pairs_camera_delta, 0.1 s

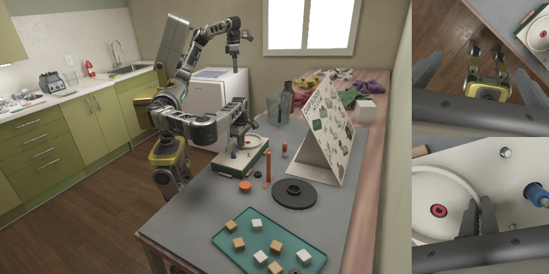R 164 46 1091, 12 88 47, -57 45 -69, 6. L 154 -360 1223, 12 88 47, -10 48 -87, 110. Base. Camera 1589, -12 -88 -47

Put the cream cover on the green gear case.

R: position x=+0 y=+1 z=+0 grip=+18 | base forward=+0 left=+0 turn_left=+0.0
